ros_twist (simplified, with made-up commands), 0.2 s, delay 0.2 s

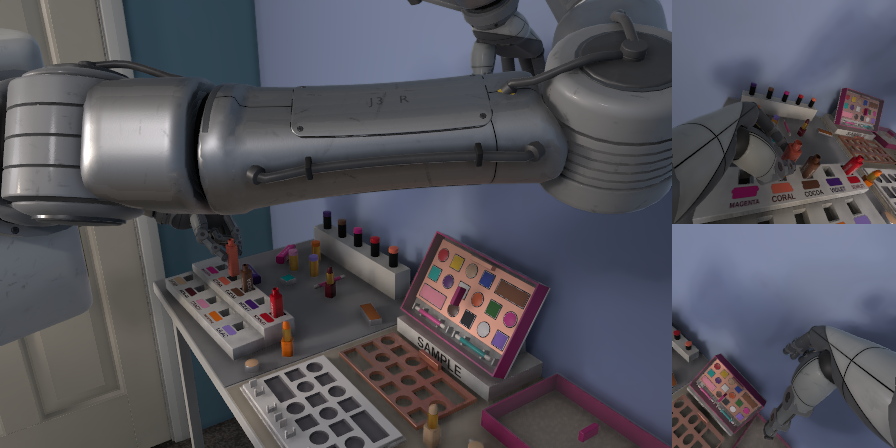R 643 -264 423, 0 0 -100, 100 0 0, 104, tips 9 -10 133, 25 112 135, 7 113 135, -11 113 131. L 528 244 95, -8 -81 -59, -99 11 -2, 5, tips 16 -35 134, 19 -64 136, 7 -49 68, -11 -47 60. Camera -79 -683 614, 64 66 -39, 71 -71 -3

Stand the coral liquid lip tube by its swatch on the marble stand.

right_twist: {linear: {x: 0.000, y: 0.000, z: 0.000}, angular: {x: 0.00, y: 0.00, z: 0.00}}
right_gripper: {position: 0.104}
right_thumb: {thumb_x: 0.000, thumb_y: 0.000, thumb_z: 0.000}
right_index: {index_x: 0.000, index_y: 0.000, index_z: 0.000}
right_middle: {middle_x: 0.000, middle_y: 0.000, middle_z: 0.000}
right_ring: {ring_x: 0.000, ring_y: 0.000, ring_z: 0.000}
left_twist: {linear: {x: 0.003, y: 0.003, z: -0.007}, angular: {x: -0.01, y: 0.02, z: 0.07}}
left_gripper: {position: 0.000}
left_thumb: {thumb_x: 0.005, thumb_y: 0.000, thumb_z: 0.000}
left_index: {index_x: 0.000, index_y: 0.000, index_z: 0.000}
left_middle: {middle_x: 0.000, middle_y: 0.000, middle_z: 0.000}
left_ring: {ring_x: 0.000, ring_y: 0.000, ring_z: 0.000}
